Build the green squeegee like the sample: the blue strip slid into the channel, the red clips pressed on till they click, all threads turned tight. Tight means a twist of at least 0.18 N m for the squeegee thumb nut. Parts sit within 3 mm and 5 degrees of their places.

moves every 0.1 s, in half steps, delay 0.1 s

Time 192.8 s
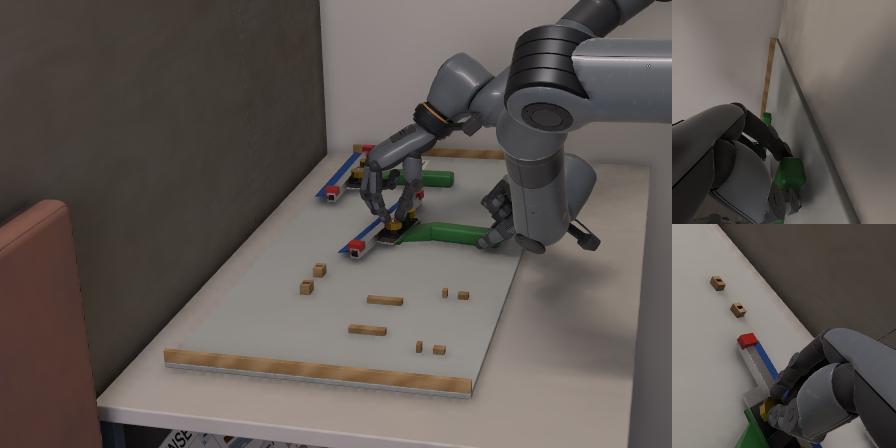C521 R515650647495600501400495498006t516535624i524558625m506557624r487540567e621568671 L550656638437570533471519406010t515472623i525436625m506455563r486457556e553572531

R501514497497600499500t502502499e471534486
R498514497497610499500
R496514498499614498500t502502499
R498514497499616498500e416532439
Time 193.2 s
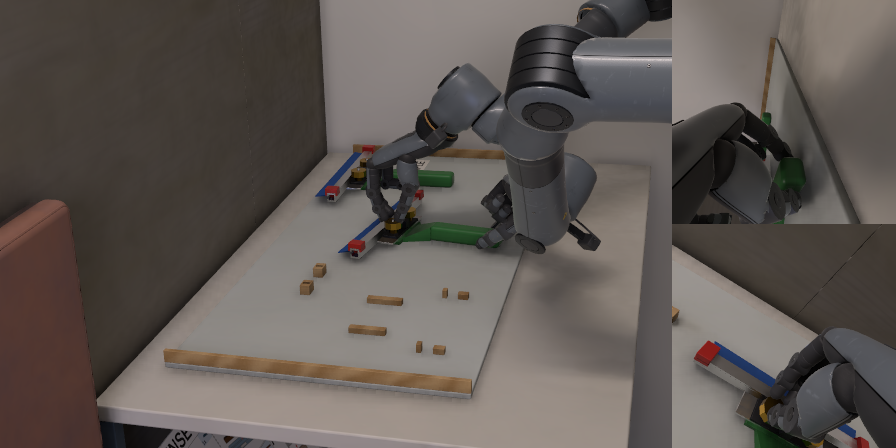C521 R515650647496600503426495567006t516534624i524558625m506557624r487540567e611575666 L550656638437570533471518406010t515472623i525436625m506455563r486457556e553572531

R498514497500618500500t502504499e415532425
R496514498500618500500m500502501e419538415
R496514498500604500500e428536413
R496514498500560500500t503505499
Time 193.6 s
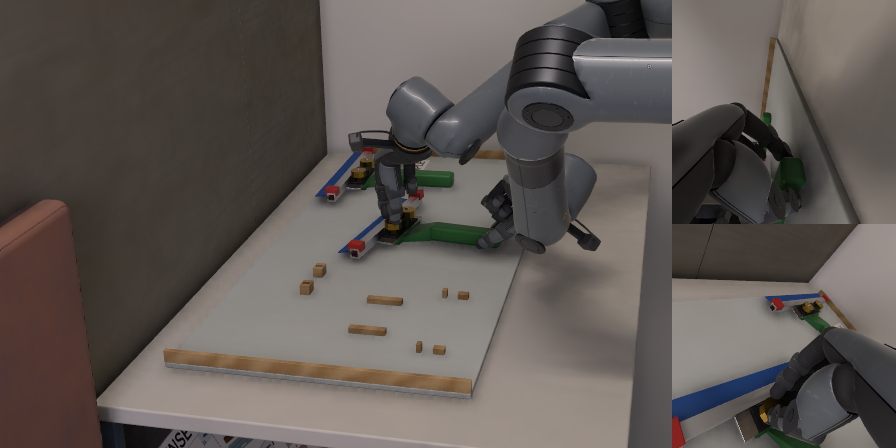C521 R515650648500600505495495600006t516535624i524558625m506557624r487540567e598580653 L550656638437570533471518406010t515472623i525436625m506455563r486457556e553572531

R496514498500520500500
hold
Rt502503500m500500502
R496512501t501501500i500502500m500502502
